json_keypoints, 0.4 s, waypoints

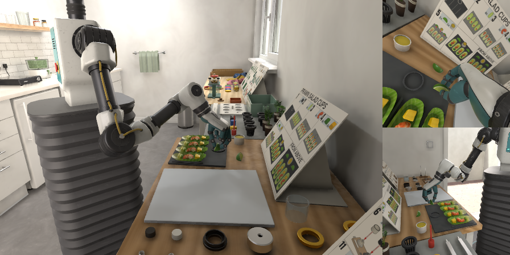R 374 -393 66, -2 2 -100, 70 -71 -3, 12, tips 15 33 124, 24 60 126, 7 59 125, -10 41 59, -22 41 53. Base. Camera -183 -1079 434, 51 80 -32, 84 -54 -2
{"arm": {"points": [376.1, -395.7, 186.3, 362.5, -381.8, 66.8, 384.8, -404.3, 65.9], "thumb": [15.0, 32.7, 124.5], "index": [23.7, 59.5, 125.8], "middle": [6.7, 59.3, 125.5], "ring": [-10.4, 41.5, 58.6], "little": [-21.6, 40.9, 53.3]}, "base": [0.0, 0.0, 0.000]}

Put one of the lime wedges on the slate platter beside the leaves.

{"arm": {"points": [370.6, -395.2, 152.7, 360.6, -385.2, 33.1, 375.4, -398.6, 32.4], "thumb": [15.6, 39.5, 122.6], "index": [22.9, 56.8, 124.4], "middle": [6.4, 55.2, 123.6], "ring": [-10.1, 41.3, 58.8], "little": [-21.2, 40.8, 53.3]}, "base": [0.0, 0.1, 0.000]}
